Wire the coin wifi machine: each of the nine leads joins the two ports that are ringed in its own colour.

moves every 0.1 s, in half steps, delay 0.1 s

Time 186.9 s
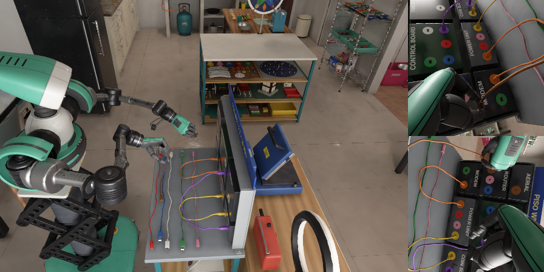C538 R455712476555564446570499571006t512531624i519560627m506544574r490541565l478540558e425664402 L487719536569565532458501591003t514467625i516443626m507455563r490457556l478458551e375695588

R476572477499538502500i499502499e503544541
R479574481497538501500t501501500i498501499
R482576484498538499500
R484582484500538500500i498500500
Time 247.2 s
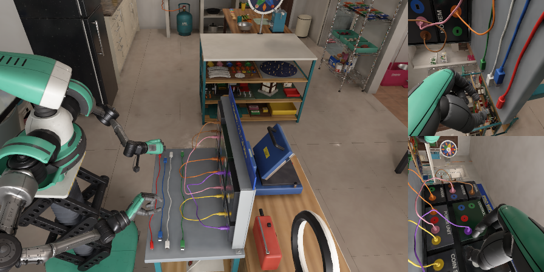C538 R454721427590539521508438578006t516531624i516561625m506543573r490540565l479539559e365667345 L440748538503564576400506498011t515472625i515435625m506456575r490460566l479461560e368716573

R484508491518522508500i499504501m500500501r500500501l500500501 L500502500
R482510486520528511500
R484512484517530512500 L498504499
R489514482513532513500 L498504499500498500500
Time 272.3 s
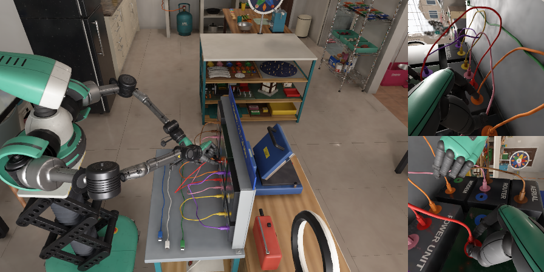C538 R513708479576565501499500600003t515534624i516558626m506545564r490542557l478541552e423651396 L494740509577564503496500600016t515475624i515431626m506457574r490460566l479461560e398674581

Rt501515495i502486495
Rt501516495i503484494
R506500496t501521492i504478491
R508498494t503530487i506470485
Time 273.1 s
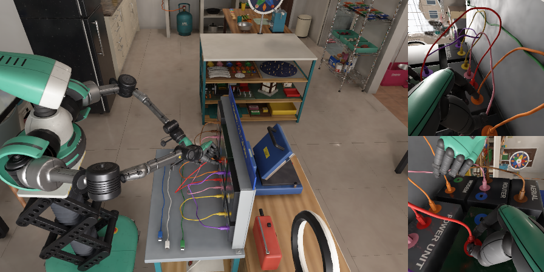C538 R513708478576565501498500600000t515536624i517558626m507545563r490543556l478542551e423653395 L494740509577564503496500600016t515475624i515431626m506457574r490460566l479461560e398674581

R520502492
R522502490
R520502492
R517500493
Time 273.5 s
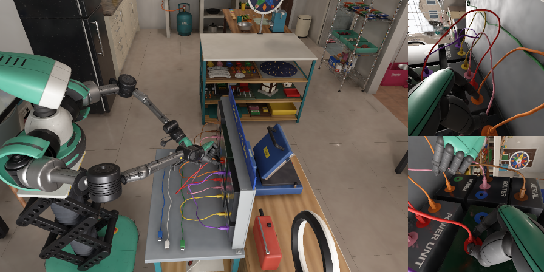C538 R515708478575566501498500600000t515536624i517558626m507545563r490543556l478542551e424654396 L494740509577564503496500600016t515475624i515431626m506457574r490460566l479461560e398674581

hold
hold
R508500496
R498500499500500500500t502522491i503476489e498486499
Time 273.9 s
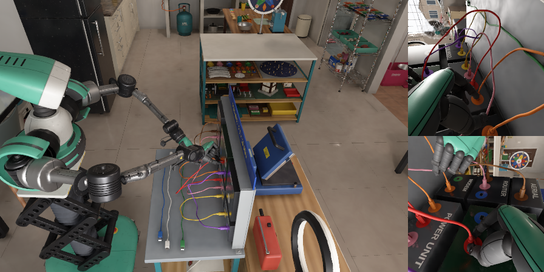C538 R515708478576565501498500600000t515536624i517558626m507545563r490543556l478542551e424654396 L494740509577564503496500600016t515475624i515431626m506457574r490460566l479461560e398674581

R498500499t501508498i501491497
R498498499t501500500i500501500
Rt501499500i500501500
R496496499t501499500i500502500 L496496501t500497500i500503500
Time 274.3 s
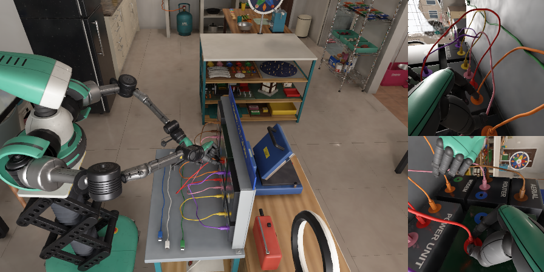C538 R514708478575566501498500600004t514534624i517560626m507545563r490543556l478542551e423652396 L495740509577564503496500600016t515475624i515431626m506457574r490460566l479461560e399674580

R484490497t501498500i500502500 L475482498t500495499i500506499
R470482496t500495499i499505499m500500502r500499501l500499501 L454466498t500498500i500503500
R451476495500506500500t500492500i499509499m500499506r500498504l500500503e485466474 L444458497500496500500
R440476491499514502500i499507499r500499504l501498505e481484460 L446460497500492500500i500499500
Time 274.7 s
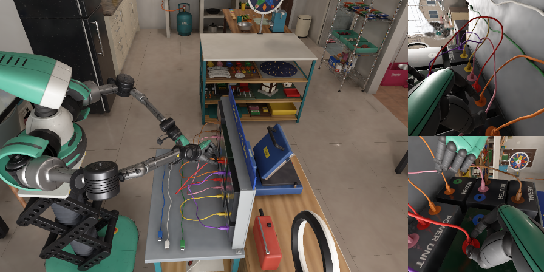C538 R509705477576565500500500600011t515529624i516565625m507544565r490542558l478541552e421647392 L487734508577564503495501600011t515472624i515435626m506457574r490460566l479461560e392676586

R432484484499522502500i499504500m500500506r500499503l500499503 L453466495500484500500
R426492474500530500500t500501500i499500500m500500506r500499506l501498506 L460468493500474500500
R428504464501536498500t501505499i500497499 L461474496500466500500
R434514457498538499500t500501500i499500500 L461476502500462500500
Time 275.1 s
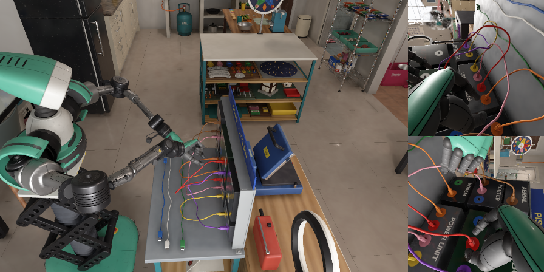C538 R493704471574566485520500598014t515527624i516568625m507544573r490540565l479539559e417651381 L478728508575564516478500598012t515472625i515434625m506457574r490460566l479461560e385682589

R443522456498538499500t500503500i500497500 L461484508500462500500
R450528454500538500500t501513497i502486497m500500498r500500498l500500498 L464494514500462500500
R454530453500538500500t503525491i504475491m500500497r500500497 L468506515500462500500
R457532450498538499500t500496501i499503501m500500501r500500501l500500501e496512492 L472514516502464501500
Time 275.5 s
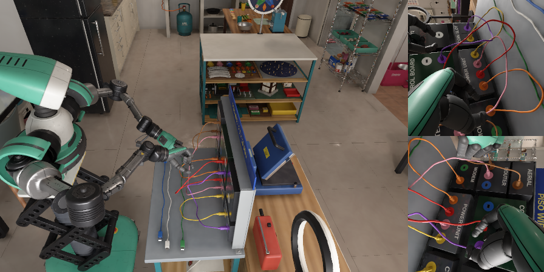C538 R482709461568565466546499589000t516540621i517554622m507544572r490540564l479539558e414657376 L470726512567565536452501588012t515472625i515434625m506457574r490460566l479461560e383686588

R462532450497538501500l500500501 L475520517502464501500
R464532448497536501500r500500502 L479524518502462501500
R464534448497536501500 L482528517500462500500
R466534449498538499500 L484530516500464500500
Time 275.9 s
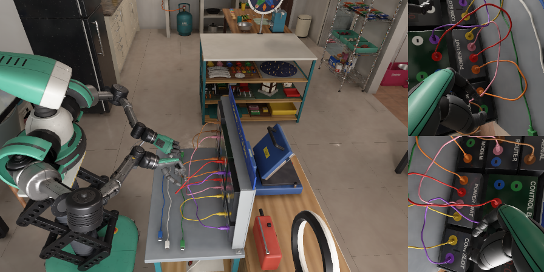C538 R474715449556565449567500574012t515528624i515566626m507544574r490540566l478539559e414660375 L465731516555565553430501571012t515472625i515434625m506457574r490460566l479461560e384692584

R468536450498538499500 L486530517502464501500
R468536450497536501500 L486530517502464501500
R467538452497536501500e503518505 L482528515503464499500
R467542452498538499500e504520508 L480528517503462499500
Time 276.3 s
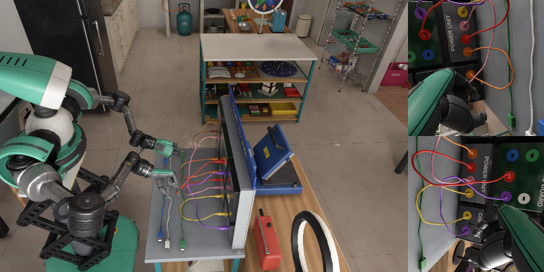C538 R466723438540565435585500553013t515527624i515566626m507544574r490540566l478539559e414664375 L461737520539565566414500551012t515472625i515434625m506457574r490460566l479461560e386699579

R467546453498538499500e504526508 L475522517500462500500
R465550453500538500500e502532507 L471520518500464500500
R466556457500536500500e501536509 L469516517500464500500
R467562460498536499500e501540511 L467514517502464501500
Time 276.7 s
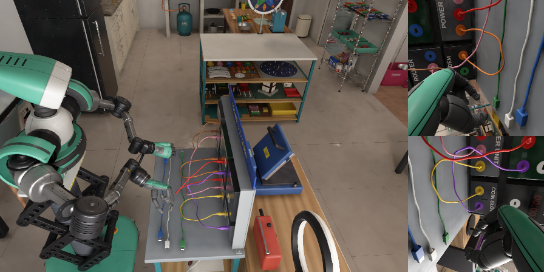C538 R459734427522565427596499528013t515527624i515566626m507544574r490540566l478539559e414671376 L454742525520565574403500525012t515472625i515434625m506457574r490460566l479461560e387705573

R473564466498532499500e501540515 L468520513502464501500
R481562473500528500500 L475532511500464500500
R489554484500520500500 L485538508500472500500
R494546492500512500500 L492536504500482500500e504514480
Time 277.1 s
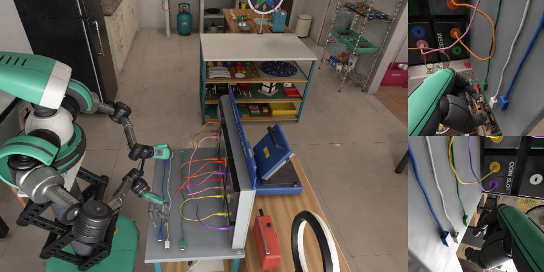C538 R454747421507565424600499508013t515527624i515566626m507544574r490540566l478539559e414679379 L448748527501565576400500501012t515472625i515434625m506457574r490460566l479461560e387710568

R497528497500506500500 L497526501500490500500
R498512499 L500510500
R500500500500500500500
hold
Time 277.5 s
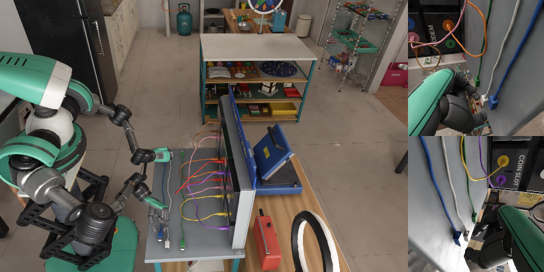C538 R453751421504564424600499505013t515527624i515566626m507544574r490540566l478539559e414681380 L448752527497565576400500496012t515472625i515434625m506457574r490460566l479461560e388711566

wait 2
R501508503 L500508500500502500500
R501518503500498500500 L499518502
R499524502 L499526502
R500526500500498500500 L500526500500502500500
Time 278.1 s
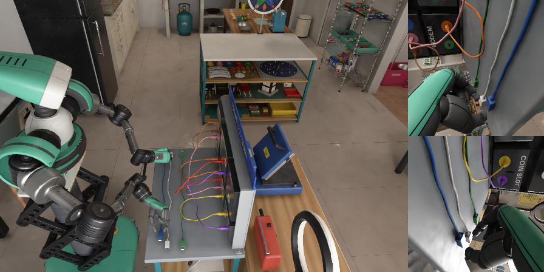C538 R454753421505564424600499506013t515527624i515566626m507544574r490540566l478539559e414683381 L448754527498565576400500497012t515472625i515434625m506457574r490460566l479461560e387711566

R500524500 L500522500
R500518500t500503500i500497500 L500518500t500497500i500503500
R498512499t500506500i501494500 L500512500t500494500i500505500
R500506500 L500506500
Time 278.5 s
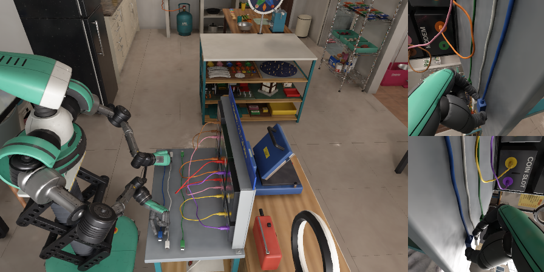C538 R454758421505564424600500506011t515529624i515565626m507544574r490540566l478539559e414685382 L448759527499565576400500498010t515471625i515435626m506457574r490460566l479461560e386712565

R500502500t500505500i501494500 Lt500495500i500506500
Rt500502500i500494500 L497504501t501495500i501507500
Rt501505498i501493498m500500499 Lt501499500i501506500
Rt501512496i502487495m500500497r500500497l501500498 Lt501493498i501509497r500500499l500500499
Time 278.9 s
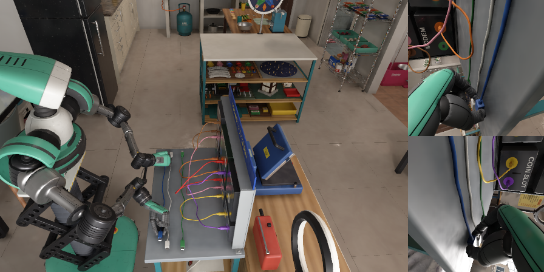C538 R454758421506564424600499507006t515532625i515561627m507544574r490540566l478539559e414685382 L448759527499565576400501498005t514467625i515438627m506457574r490460566l479461560e386712565

Rt502518494i503482493 Lt502487495i503515494m500500497r500500497l500500497
Rt502517494m500500497r500500497l501500497 Lt502482493i503519492
Rm500500497r500500497 Lr500500497l501500497
Rm500500497l501500497 Li504520493m500500497r500500497l501499498
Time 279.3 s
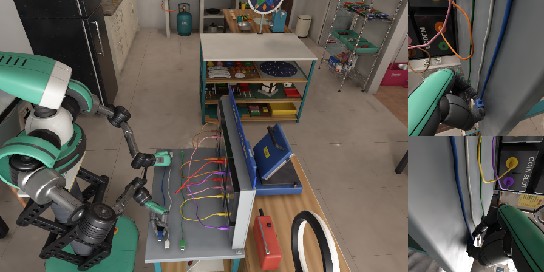C538 R454758421506564424600499507004t515534624i515560626m507544571r490540563l479539557e414685382 L448759527499565576400501498002t515465624i515438626m506457571r490460563l479461557e386712565

R500498500t502519493i504479491m500500497r500500497 L497500501t502481493i504523491r500500497l501499498
R501482503t503525490i505473488m500500497r500500497l500500498e504486499 L500482500499502502500t503475490i506529487m500500497r500500497l500500498
R503462505500496500500t503523491i505476489m500500497l500500498e506476496 L503462499500506500500t503474489i506530486m500500497r500500497l500500498
R503442509500486500500t501516495i502484494m500500497r500501497l500500498e501464484 L505444497500518500500t502480493i504522491l500500498
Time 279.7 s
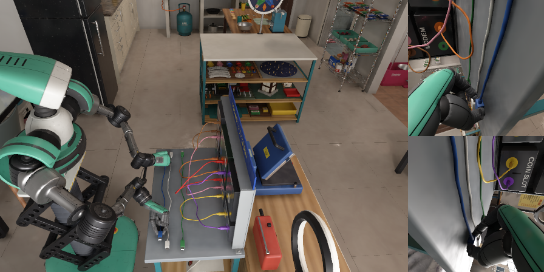C538 R454756421506564424600499507003t515534624i516560625m507544567r490540559l479539554e415683382 L448756527500565576400500499002t515465624i515439626m506456569r490460560l479460554e387711567

R504430514500478500500t501512497i502487496m500500497l500501498e497458476 L505440497500530500500t501488496i502514495m500500497r500499497l500499498
R508424521500470500500m500500497e497454476 L511438497500536500500m500500497l500499498
R511426531500468500500t502513496m500501498r499501499l500501499e498456480 L516444495500538500500
R515432537500466500500l500501499e497460484 L521448492500538500500m500499498r499499499l500499499
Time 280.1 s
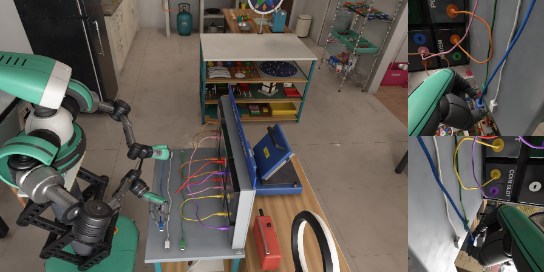C538 R456741425519564426597499525004t515533625i516560626m507544563r491541557l479540552e414673377 L451744526516565574402501521003t515466624i515439626m506456565r491459557l479459552e386704575

R519438538498466499500e497462489 L526452492500538500500t502485496i503516495r499498499
R519446540500466500500r500502499l500501500e498466493 L526458490500538500500t502482494i503518493m500499498
R520448542500466500500 L527462488500538500500t503479493i504521492
R522452543500466500500 L526462485498538499500t503477491i504523490r500499500
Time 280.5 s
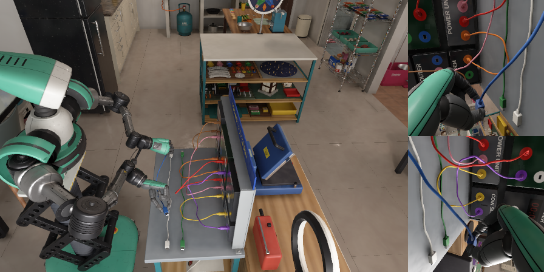C538 R460729434537564433588499548005t515533624i515560626m507545563r490542556l478541551e414666375 L457734524537564567412501548004t515466624i516440626m506455563r490458556l478458551e384696582

R523456545500466500500t501514496i502485495 L526462483498538499500t503474490i504526489
R523460545500466500500t502517494i503483493 L527466481500538500500t504472488i504528487
R523460545502466501500t502520493i503480492 L526466479500538500500
R523464545502466501500t503523491i504478490 L526466479498538499500t506472488
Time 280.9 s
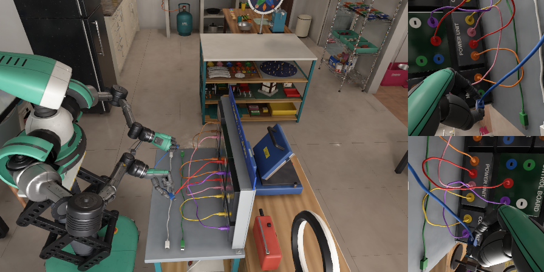C538 R465719444553564444573500568004t515533624i516560625m507545563r490543556l478541551e413661373 L463727519554564554429501570003t513465624i516440626m506455562r490457556l478458551e382690587

R524466548500466500500t503526489i505476489e499472497 L526466477498538499500
R526466549500466500500t503528488i505473488 L528468478498538499500
R526466550502466501500 L528468478500538500500
R526466550502466501500 L532470479500538500500e508466507
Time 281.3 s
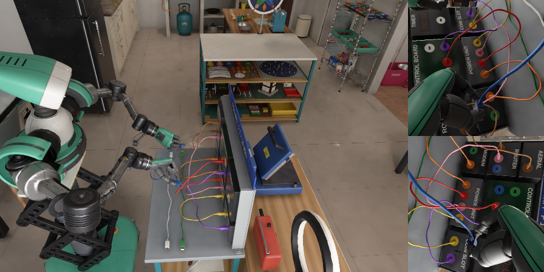C538 R471712455565564458554500584004t515534624i516560625m507545563r490543556l478541551e413656374 L470720514567564537451501587003t513466624i515440626m506455562r490457556l478458551e382684590

R526466549500466500500i505472487 L535470478498538499500
R528466549500466500500 L540472480497538501500
R529464552502466501500 L544476481499538502500
R531464554502466501500 L552484488500538500500
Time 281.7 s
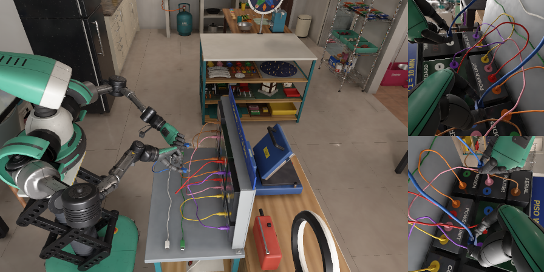C538 R477705467573564475532501595003t514534624i516560626m507545563r490543556l478541551e414652376 L478714509575564517477501597003t514466624i515440626m506455562r490457556l478458551e386677589

R533466555500466500500e511470525 L559496498500536500500
R542476552500466500500e513468532 L568502510498526499500
R550490546502468501500 L573506515498516499500
R555504533502474501500t505526489 L570510525t507475490i505524490
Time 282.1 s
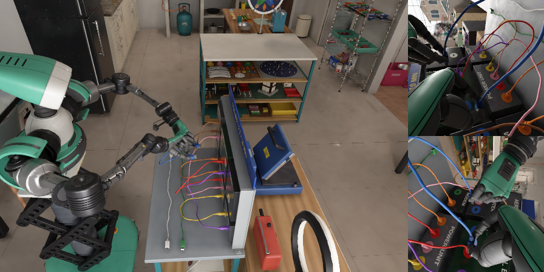C538 R485699479577564494507501600003t514534624i516560626m507545563r490543556l478541551e417646383 L491713508577564500499502600003t514466624i515440625m506455562r490457556l478458551e393674585

R551524517500480500500 L560514530t507473489i505526489
R542524507 L547508530t504474490
R530520504 L534506526t500482494i503518494r500499499
R515512501t504519493i504479492l500500499 L518502516t500486495i503515495
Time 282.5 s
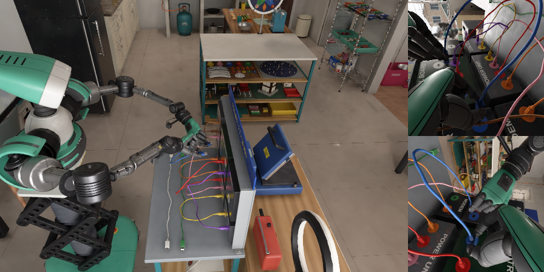C538 R495703483577564503496501600004t515534624i516560626m507545563r490543556l478541551e420645389 L504715514577564499500502600003t516466624i515440626m506455562r490457556l478458551e397677581

Rt502512496i502487495m500500499 L504500506
L499500502501500498500
L498500499
hold
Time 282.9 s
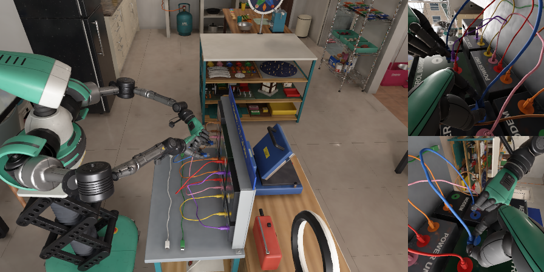C538 R496704483577564503496501600004t515534624i516560625m507545562r490543556l478541550e420646389 L505715516577564499501502600004t515466624i517439626m506455562r490456555l478458551e397677581

hold
hold
L504496499496496501500
L509494499491492501500
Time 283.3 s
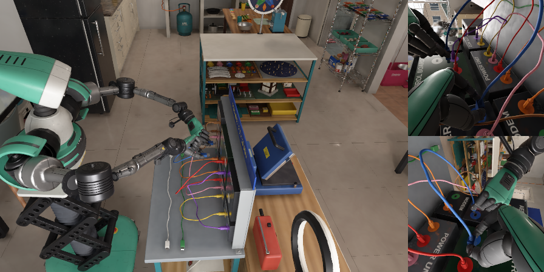C538 R496704483577564503496501600004t515534624i516560625m507545562r490543556l478541550e420646389 L505715515577564499500502600004t515466624i517439626m506455562r490456555l478458551e397677581

L513496498493494502500
L513498498
L511500499
L508500501
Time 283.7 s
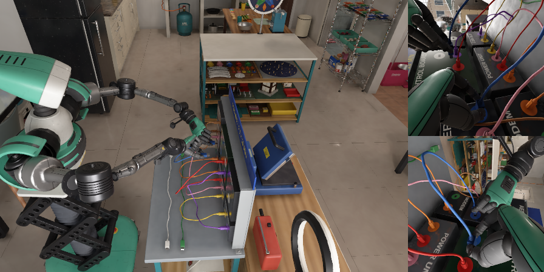C538 R496704483577564503496501600004t515534624i516560625m507545562r490543556l478541550e420646389 L508715515576564499497506600004t515466624i517439626m506455562r490456555l478458551e398678579

L508498501
L508498501
L506498500
L506500500
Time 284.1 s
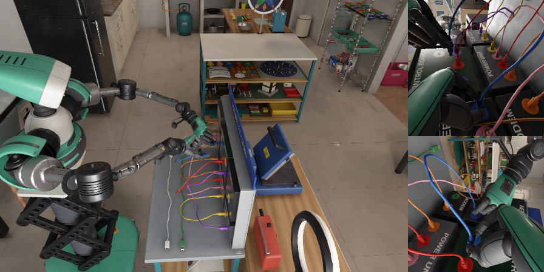C538 R496704483577564503496501600004t515534624i516560625m507545562r490543556l478541550e420646389 L509715515576564499497506600004t515466624i517440626m506455562r490456555l478458551e399678578

L506500500t501483494i502518493
Lt501480493i502521492
Lt502477492i503523491
Lt503474490i505526489
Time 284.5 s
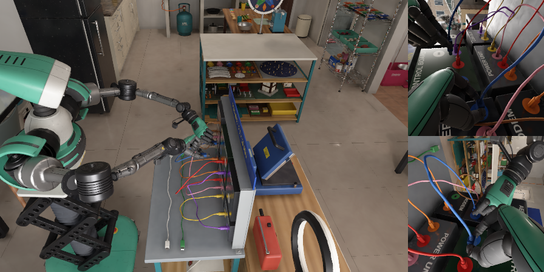C538 R496704483577564503496501600004t515534624i516560625m507545562r490543556l478541550e420646389 L510715515576565499497506600003t515466624i515440626m506455562r490456555l478458551e400678578

Lt503472488i506528487
Lt503470487i505531485
L506500502t504464482i508536480
L510500503t504463481i508537479
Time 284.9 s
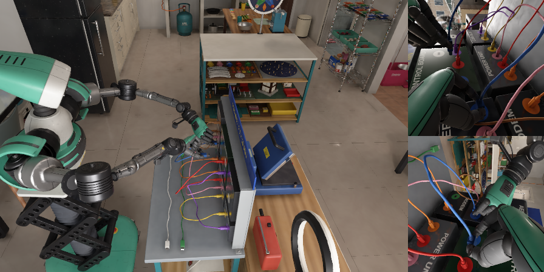C538 R496704483577564503496501600004t515534624i516560625m507545562r490543556l478541550e420646389 L510715515576565499497506600003t516465624i516440626m506455562r490456555l478458551e400678577

L511500504
L511500504
L513500504
L517500506
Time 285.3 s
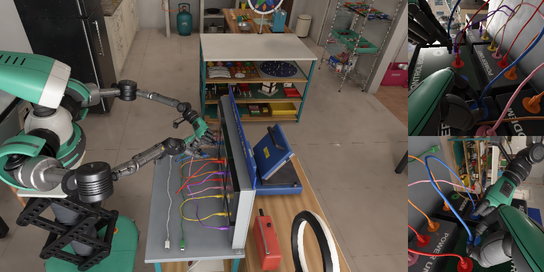C538 R496703483577564503496501600004t515534624i516560625m507545562r490543556l478541550e420646389 L511715515576565498497506600002t516465624i516440626m506455562r490456555l478458551e401679577

L519500506
R504502499 L521500507
L522500509
L522502509
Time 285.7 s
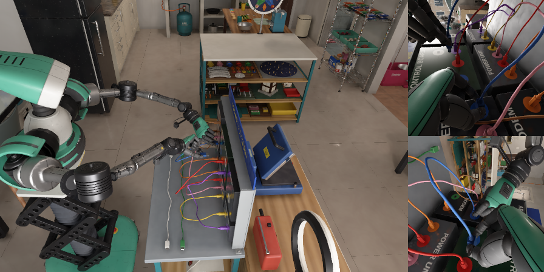C538 R496703483577564503496501600004t515534624i516560625m507545562r490543556l478541550e420646389 L512715516576565498498506600002t516465624i516440626m506455562r490456555l478458551e402679575

L519500506
L519500506
hold
hold
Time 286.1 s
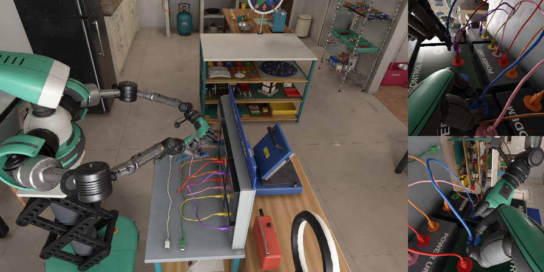C538 R496703483577564503496501600004t515534624i516560625m507545562r490543556l478541550e420646389 L512715516576565498498506600002t516465624i516440626m506455562r490456555l478458551e402679575

L508500502500500500500t503465482i507536480
L500498500t503466484i507535482m500500501
L498498499t502475489i505526488m500500502r500502502l500501501
L498498499t500494497i501507496m500501504r500501503l500501503
Lt500508500i500494499m500501509r500502509l501503506
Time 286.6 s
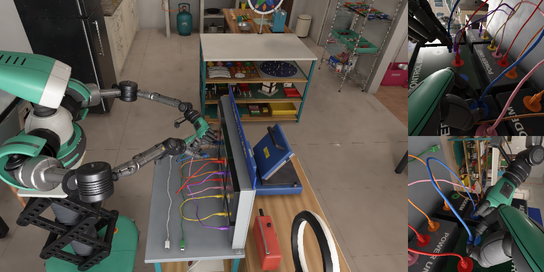C538 R497704483577564503496501600004t515534624i516560625m507545562r490543556l478541550e420646389 L512715516576565498498506600003t516465624i515440626m506455563r490458557l478459551e401679576

Lt499510500i499492500m500501506r500501505l501502507
Lt499510501i499491501
Li499495501m500500502r500500502
Li500499500m500500502l500500501
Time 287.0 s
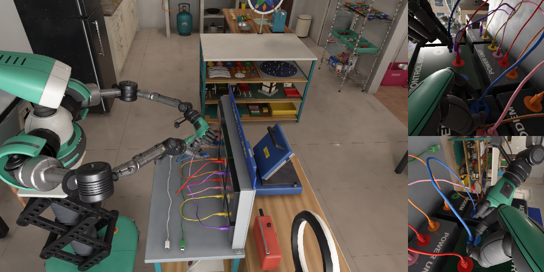C538 R496704483577564503496501600004t515534624i516560625m507545562r490543556l478541550e420646389 L512715516576564498498506600016t515475624i515431626m506457570r490459563l479461559e401679576

Lm500500502l500500501
Lm500500502r500500502
R499500502 L497496501t501500500i500501500m500500502
R501502509502500501500 L485490501r500501501e495486515
R503504518503500499500 L468484500
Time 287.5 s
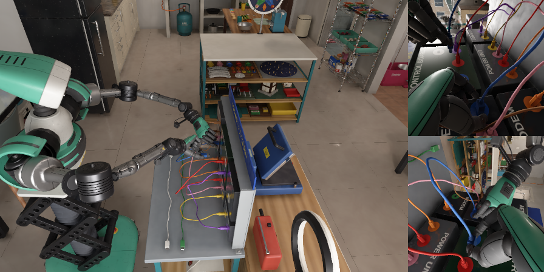C538 R496704483577564503496501600004t515534624i516560625m507545562r490543556l478541550e420646390 L511715516576565498498506600017t515476625i515431626m506457573r490459566l479461560e400678577

R506508525503500499500 L449478500t500499500
R511506531503498497500 L432470501502500501500
R513510532503498497500 L417474504504500501500
R514510528505500497500 L409480508504500499500t500499500
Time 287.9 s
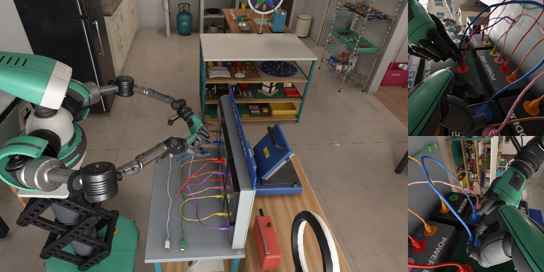C538 R498706489577563505495498600004t515534624i516560625m507545562r490543556l478541550e423650394 L500710516576565499498505600016t515476625i515431626m506457574r490460566l479461560e392673586

R518508523 L412490520504500499500
R521506519503500499500 L421498529504498501500
R521506513 L437502538504498501500
R520506509503500499500 L452506543
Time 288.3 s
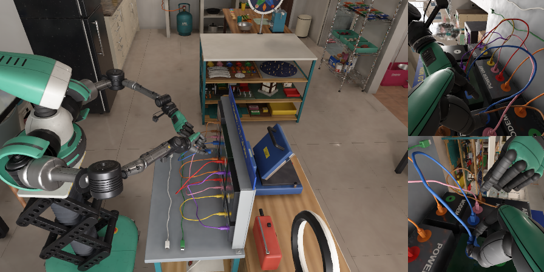C538 R502707494578563506495496600004t515534624i516560625m507545562r490543556l478541550e424652399 L482708521577564502497502600016t515475625i515431626m506457574r490460566l479461560e377670595

R519504506 L466508539502500501500
R513504504 L479508531
R508502502 L490504518
hold
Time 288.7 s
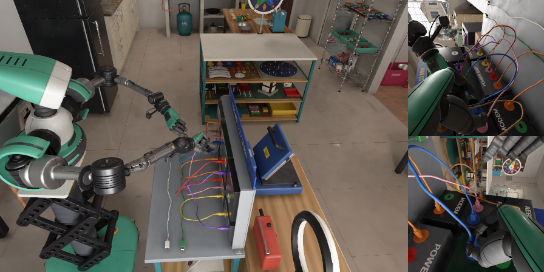C538 R506709495578562507495495600004t515533624i516560625m507545562r490543556l478541550e425653402 L476709528577564503496500600016t515475625i515431626m506457574r490460566l479461560e370668598

hold
L500500500
R500500500499498502500
R501502503494496506500
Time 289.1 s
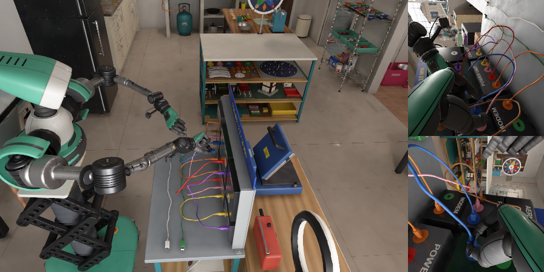C538 R506709495578563507495495600004t515533624i516560625m507545562r490543556l478541550e425652402 L475710529577564502496500600016t515475625i515431626m506457574r490460566l479461560e370668598

R510496501492498506500e498442546
R517490499t501514496i503485495m500500501e500466534
R515494499t500513496i502487496e501494515
R511500497e504510506
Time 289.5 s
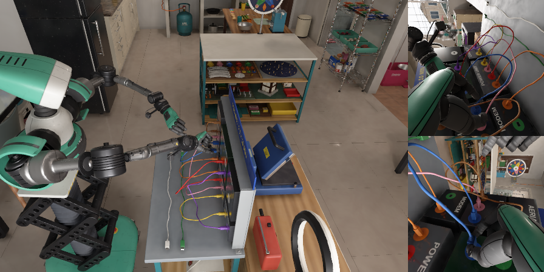C538 R508708495576565505494499600005t515533624i516560625m507545563r490543556l478541550e425645409 L475710529576564502496500600016t515475625i515431626m506457574r490460566l479461560e370669598

R511498499t501513496e503514499
R508500501e504522495
R506500500e504520495
R507500498e503516497
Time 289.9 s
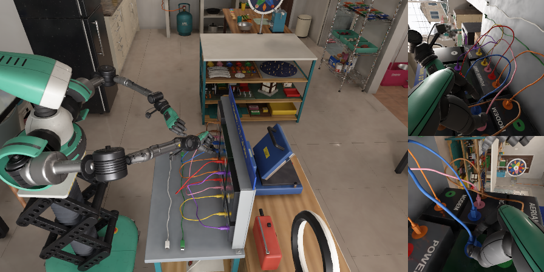C538 R510708495576565505494499600005t514533624i516560625m507545563r490543556l478541550e425648408 L475710529577564503496500600016t515475625i515431626m506457574r490460566l479461560e370668598

R509498499
Rt502514496i503485495
Rt502517494i503483493l501500501
Rt502520493i503480492
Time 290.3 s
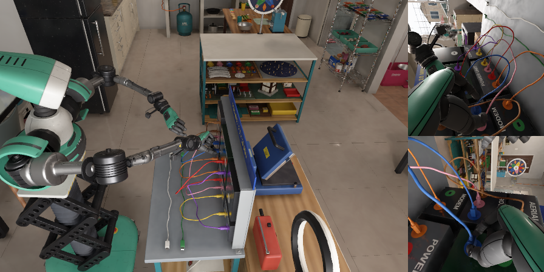C538 R511708495576565505494499600004t515534624i516560625m507545563r490543556l478541550e426650408 L475709529577564503496500600016t515475625i515431626m506457574r490460566l479461560e370668598

Rt502522492i503478491
Rt503525490i505476490
Rt503527488i505474488
R506502500t504535483i507466482
